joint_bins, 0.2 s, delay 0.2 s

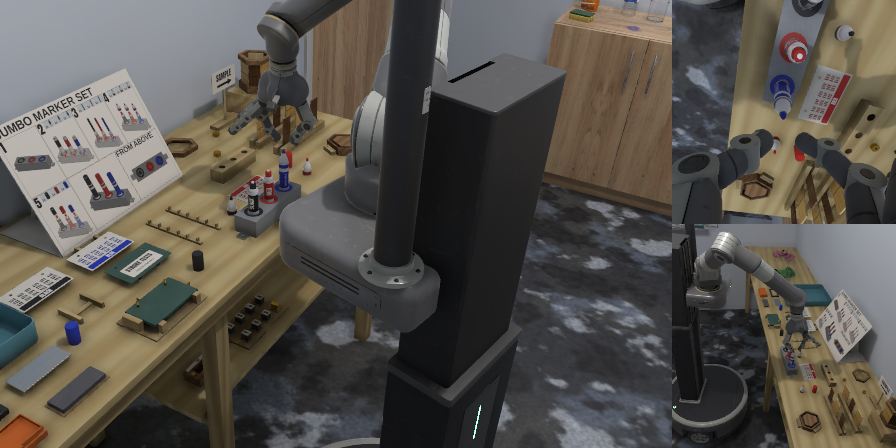R joints 67 50 54 108 -80 56 -18, 562 -269 981, 11 -14 -98, 90 43 4, 22, tips 0 -23 175, 30 120 162, 0 22 178, -30 120 161. Torso joints 862. Camera -494 801 1717, 53 -64 -55, -75 -66 4

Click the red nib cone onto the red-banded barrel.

126 141 122 102 130 133 101 38 128 128 128 128 129 128 128 128 128 128 128 128 128
